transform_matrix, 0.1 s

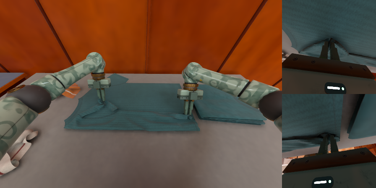R 505 -247 796, -57 1 -82, -2 -100 -1, 10. L 596 232 801, -40 0 -92, 0 -100 0, 8. Base. Head 0 45. Camera 220 0 1219, 71 0 -71, 0 -100 0
right matrix: 0.821 -0.016 -0.571 0.505 -0.009 -1.000 0.015 -0.247 -0.571 -0.007 -0.821 0.796; gripper: 0.010
left matrix: 0.918 -0.003 -0.397 0.596 -0.001 -1.000 0.004 0.232 -0.397 -0.003 -0.918 0.801; gripper: 0.008
base: 0.000 0.000 0.000
head: 0.002 0.787

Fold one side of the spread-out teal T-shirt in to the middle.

right matrix: 0.821 -0.016 -0.570 0.505 -0.009 -1.000 0.014 -0.248 -0.570 -0.006 -0.822 0.794; gripper: 0.016
left matrix: 0.918 -0.003 -0.397 0.597 -0.002 -1.000 0.003 0.232 -0.397 -0.002 -0.918 0.800; gripper: 0.016
